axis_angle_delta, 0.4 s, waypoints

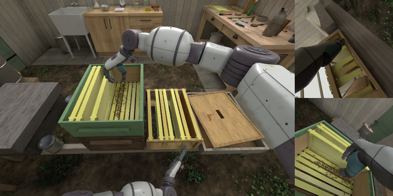R 738 177 975, 5 0 -100, -3 100 0, 38, tips 21 29 153, 30 87 154, 6 88 155. L 468 -142 552, 94 33 -3, -33 94 7, 35, tips 72 -128 92, 37 -177 120, 7 -190 126. Base. Head 0 49. Camera 203 0 1420, 66 0 -75, 0 -100 0

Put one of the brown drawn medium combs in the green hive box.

right position: 0.0 -15.4 0.2; rotation: -0.04 0.98 -0.18 2.0; gripper: 3.8; thumb: 0.0 0.0 0.0; index: 0.0 0.0 0.0; middle: 0.0 0.0 -0.1
left position: 0.0 0.0 0.0; middle: 0.0 0.0 0.0
base: 0.0 0.0 0.0
